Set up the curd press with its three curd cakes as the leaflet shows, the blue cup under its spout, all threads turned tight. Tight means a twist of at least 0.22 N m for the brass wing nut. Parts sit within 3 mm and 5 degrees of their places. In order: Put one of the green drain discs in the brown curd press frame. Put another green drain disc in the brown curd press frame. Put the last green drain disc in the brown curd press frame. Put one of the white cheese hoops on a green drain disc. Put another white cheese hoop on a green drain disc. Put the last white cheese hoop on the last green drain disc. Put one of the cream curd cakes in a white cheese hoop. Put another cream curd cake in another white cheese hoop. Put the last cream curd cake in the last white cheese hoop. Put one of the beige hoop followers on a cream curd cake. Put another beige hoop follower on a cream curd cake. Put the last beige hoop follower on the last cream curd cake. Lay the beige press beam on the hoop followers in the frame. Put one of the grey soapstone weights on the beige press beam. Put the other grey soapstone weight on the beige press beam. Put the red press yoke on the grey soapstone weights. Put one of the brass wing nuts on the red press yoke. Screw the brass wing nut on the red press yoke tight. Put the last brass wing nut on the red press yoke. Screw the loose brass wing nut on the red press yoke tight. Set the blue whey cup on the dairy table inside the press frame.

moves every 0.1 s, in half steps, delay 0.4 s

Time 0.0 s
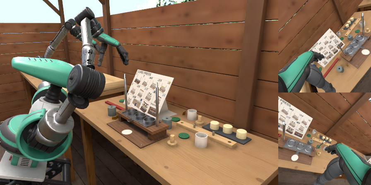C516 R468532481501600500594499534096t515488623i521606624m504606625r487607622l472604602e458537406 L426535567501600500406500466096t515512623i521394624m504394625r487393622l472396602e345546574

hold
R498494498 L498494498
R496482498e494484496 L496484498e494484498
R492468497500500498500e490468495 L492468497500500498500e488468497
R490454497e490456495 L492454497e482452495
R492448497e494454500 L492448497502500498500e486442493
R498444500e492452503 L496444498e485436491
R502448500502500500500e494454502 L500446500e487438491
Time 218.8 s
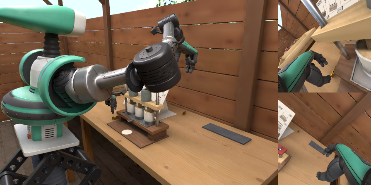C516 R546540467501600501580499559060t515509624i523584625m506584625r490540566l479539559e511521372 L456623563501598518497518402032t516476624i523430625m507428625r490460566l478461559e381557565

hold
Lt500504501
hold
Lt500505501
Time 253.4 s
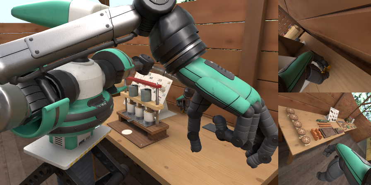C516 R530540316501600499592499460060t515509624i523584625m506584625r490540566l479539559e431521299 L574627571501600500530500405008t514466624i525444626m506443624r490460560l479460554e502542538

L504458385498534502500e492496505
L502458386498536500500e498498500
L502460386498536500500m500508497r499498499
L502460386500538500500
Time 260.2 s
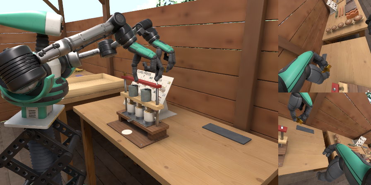C516 R505540440502600500600499507060t515509624i523584625m506584625r490540566l479539559e425520378 L528541488500600499405500532008t515466624i524443626m505444625r490457556l478459551e451522556

hold
hold
hold
L492510505
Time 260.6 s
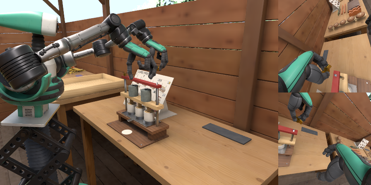C516 R501540447502600500599498511060t515509624i523584625m506584625r490540566l479539559e423520383 L522541496500600499404500529008t515466624i524443626m505444625r490457556l478459551e444522562

L490528505
L490544507
L490550507
L492546507
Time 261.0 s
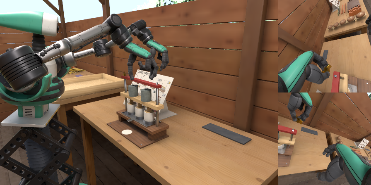C516 R501540447501600500599499511060t515509624i523584625m506584625r490540566l479539559e423520383 L523542496500600499404500529008t515466624i524443626m505444625r490457556l478459551e444522562

L494534502500502500500t502481493m500506497
L496516500
L498506500
hold
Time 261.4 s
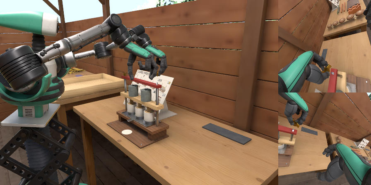C516 R502540447501600500599499510060t515509624i523584625m506584625r490540566l479539559e423520383 L521551497500600499404500529008t515466624i524443626m505444625r490457556l478459551e444528567

hold
hold
hold
hold
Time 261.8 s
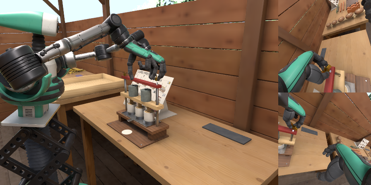C516 R501540447501600500599499510060t515509624i523584625m506584625r490540566l479539559e423520383 L520554498500600499405500530008t514466624i524443626m505444625r490457556l478459551e444529568

L496498500
hold
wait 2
L502506502496500496500
L506512502490500495500
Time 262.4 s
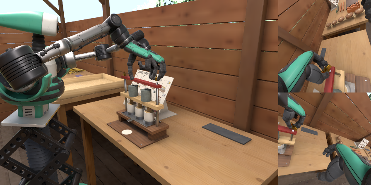C516 R501540447501600500599499510060t515509624i523584625m506584625r490540566l479539559e423520383 L520554498500600499405500530008t514466624i524443626m505443625r490457556l478459551e444529568

L504512502492500495500
L500508500
L500506500i497514495m500507497
L500506500
hold
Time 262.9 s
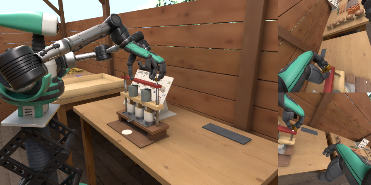C516 R501540447501600500599499510060t515509624i523584625m506584625r490540566l479539559e423520383 L521555498502600495405504530008t514466624i524443626m505443625r490457556l478459551e444531571

L498502500
hold
hold
L500498500
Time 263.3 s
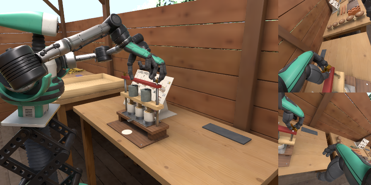C516 R501540447501600500599499510060t515509624i523584625m506584625r490540566l479539559e423520383 L521557498503600495405504530008t514466624i525443626m506443625r490457556l478459551e444532572

L500500500
L500502500t505482493i496513494m500508496
L500504500
L500504500
hold
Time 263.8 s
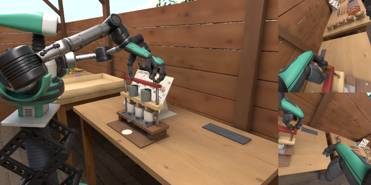C516 R501540447501600500599499510060t515509624i523584625m506584625r490540566l479539559e423520383 L521557498503600495405504530008t514466624i525444626m506443625r490457556l478459551e444532572

L498502500
hold
hold
Lt502486496i498511496m500505498
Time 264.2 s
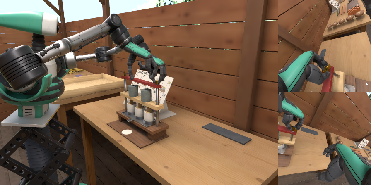C516 R501540447501600500599499510060t515509624i523584625m506584625r490540566l479539559e423520383 L521558497503600495405504530008t515467624i523443626m506444625r490457556l478459551e444533572

Lt501495499i500504499m500502499
Lt500501500i500499500m500499500
Lt500501500m500499500
Lt500502500i499498500m500498500
Lt500502500i499498500m500498500
L500498500t500505500i500493499m500493500r500501501l500501501
Lt500507500i500489499m500489500r500501502l501502503
Lt500504500i500492499m500492500r500502506l501502505
Li500497500r500501504l500500504
Ll500500503
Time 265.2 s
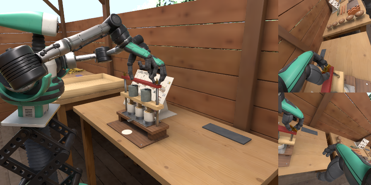C516 R501540447501600500599499510060t515509624i523584625m506584625r490540566l479539559e423520383 L521558498503600495405504530014t515469624i523440626m506441625r490457556l478459551e444533572

Lr500500502
Li500501500l500500502
Lr500500502
L498494500r500500502l501500502
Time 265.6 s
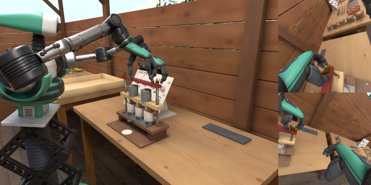C516 R501540447501600500599499510060t515509624i523584625m506584625r490540566l479539559e423520383 L521558498503600495405504530029t515475624i523431625m506432625r490459561l478460556e444533572

L494478504r500500502
L489460509500502500500r500500502e495476508
L477456522502512504500
L468464532504524506500
L464480536507532508500r500500501
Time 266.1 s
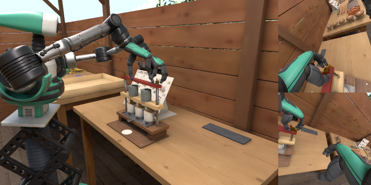C516 R501540447501600500599499510060t515509624i523584625m506584625r490540566l479539559e423520383 L521557498503600495405504530028t515475624i523432625m506432625r490459564l479461559e444532572

L464490536507534508500
L462496535509534507500
L462498535509532507500
L468500528506526506500
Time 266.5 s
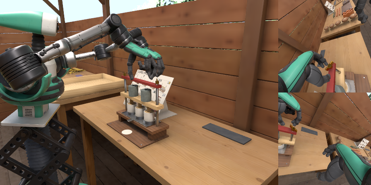C516 R501540447501600500599499510060t515509624i523584625m506584625r490540566l479539559e423520383 L515549503500600497410501543028t515475624i523432625m506432625r490459565l479461559e442529577

L476502524504518504500
L487500513
L494500504
L498498500500500502500
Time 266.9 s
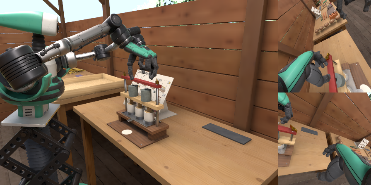C516 R501540447501600500599499510060t515509624i523584625m506584625r490540566l479539559e423520383 L508549510496600503421495561028t515475624i523432625m506432625r490459566l479460559e439531583

L500500500
hold
hold
hold
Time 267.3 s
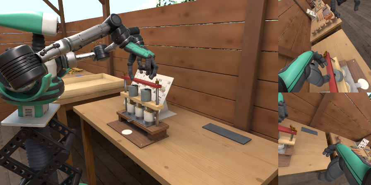C516 R501540447501600500599499510060t515509624i523584625m506584625r490540566l479539559e423520383 L506549512495600504424493564028t515475624i523432625m506432625r490459566l479460559e439531585

Li500499500
Lt515495501i501490501m501495502r500501501
Lt539476492i503464497m501478505r500502514l500501506
Lt549456477i503445486m500445498r497477546l497494529
Lt535443461i502441473m498431482r493425548l487459544
Lt502443457i500464478m498442472r493396512l477426524
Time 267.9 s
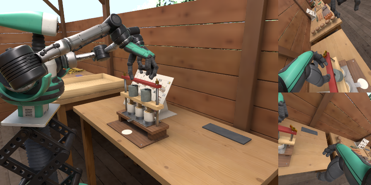C516 R501540447501600500599499510060t515509624i523584625m506584625r490540566l479539559e423520383 L506549512494600504424493564028t516474624i523431625m506431625r490459566l479460559e439531585

Lt489463470i500486489l484430498
Lt489484488i500495494m499493494r500476487l496457482
Lt494498501i501501501m499511509r500499499l501489492
Lt495507510i502507507m500552524r501529516l502503503
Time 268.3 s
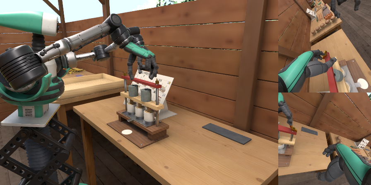C516 R501540447501600500599499510060t515509624i523584625m506584625r490540566l479539559e423520383 L506549512494600504424493564043t568434603i527375613m506377624r487435615l475453592e439531585

Lt489515516i502522517m501596500r505577507l507543516
Lt481520515i501526517m501594452r507596467l516576493
Lt480516509m500555441r505566443l516570461
Lt486510505i500510505m500513463r502521450l517532452
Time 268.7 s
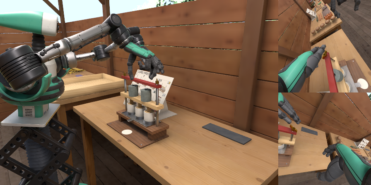C516 R501540447501600500599499510060t515509624i523584625m506584625r490540566l479539559e423520383 L506549512494600504424493564025t558398577i527361601m504357612r483364606l460382590e439531585

Lt494503500l505504471
Lt499502501m500499494l500500493
L500502500i500501501r500500498l500500498
L498514498t500502500m500499496r500500498l500500498
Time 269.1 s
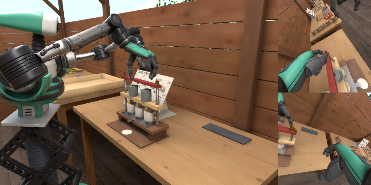C516 R501540447501600500599499510060t515509624i523584625m506584625r490540566l479539559e423520383 L506549512494600504424493564000t536419594i529387620m505461573r490464572l478463572e439531585

L498526496
L500534500
L502532506
L513522515
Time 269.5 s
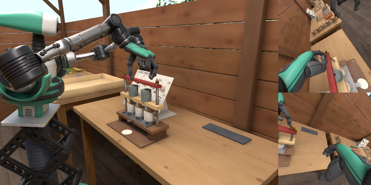C516 R501540447501600500599499510060t515509624i523584625m506584625r490540566l479539559e423520383 L506550512494600504424493564000t533421595i529390621m505460565r490463560l478463556e439532585

L524510522
L533502518
L536500506
L538500491e514488471
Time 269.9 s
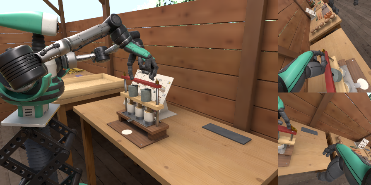C516 R501540447501600500599499510060t515509624i523584625m506584625r490540566l479539559e423520383 L506556513494600505424493564000t533422594i529390622m505460564r490463558l478463554e438535586

L533500478i499498499
L520500467
L507498459i499496498
L491498460i500495498
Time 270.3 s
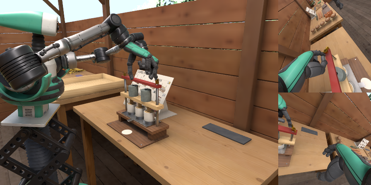C516 R501540447501600500599499510060t515509624i523584625m506584625r490540566l479539559e423520383 L513557515494600504424493564000t533422594i530392622m505460564r490463558l478463554e440534582

L478498465i501495498
L464500478
L459500491i503497499
L460500507
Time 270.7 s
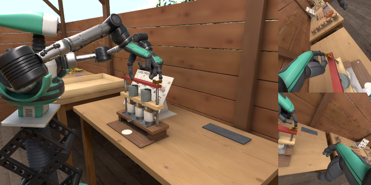C516 R502540447501600500599499511060t515509624i523584625m506584625r490540566l479539559e423521383 L516557509494600504424493564000t533422594i527392622m505460564r490463558l478463554e442533577

L465500520i503501500
L476500534i502503501
L489498539
L507498540
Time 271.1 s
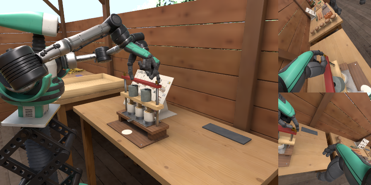C516 R502540447501600500599499510060t515509624i523584625m506584625r490540566l479539559e423521383 L510557505495600504423493564000t533422594i528386620m505460564r490463558l478463554e441534580

L520500535i499504502
L532500526i498504502e502494496
L539500513i497505502e507490484
L540500497i497504502
